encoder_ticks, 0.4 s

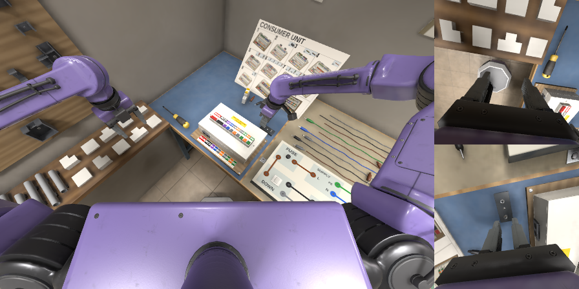R joints 124 33 31 100 -47 -59 10, 510 -229 50, 1 0 -100, -75 66 0, 25. L joints 141 75 46 127 -44 -106 -52, 397 298 184, 0 -1 -100, 75 -67 1, 69. Torso joints 774. Base. Head 0 64. Camera 112 0 619, 44 0 -90, -1 -100 0
3456,2423,2402,3189,1517,1374,2160,25,3654,2907,2566,3488,1552,844,1454,69,774,0,0,2048,2045,2775

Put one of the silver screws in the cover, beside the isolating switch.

3448,2424,2397,3189,1506,1387,2158,25,3653,2903,2566,3487,1553,845,1455,69,774,0,0,2048,2045,2775
